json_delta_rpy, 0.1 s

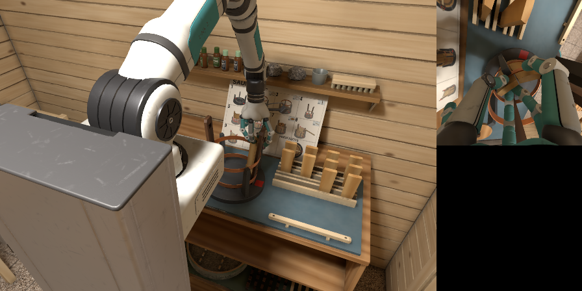R 598 -58 178, -17 -9 -98, -78 62 8, 8, tips 0 -15 148, 47 -16 147, 6 8 145, -7 8 145, -111 -36 130. Base. Camera -260 -273 819, 73 31 -61, 38 -92 -1

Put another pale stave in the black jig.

{"arm": {"position": {"x": -0.1, "y": 0.2, "z": -0.4}, "grip": 0.00, "thumb": {"thumb_x": 0.0, "thumb_y": -5.5, "thumb_z": 3.2}, "middle": {"middle_x": 3.0, "middle_y": 4.5, "middle_z": 3.0}, "ring": {"ring_x": -3.0, "ring_y": 4.5, "ring_z": 3.0}}}
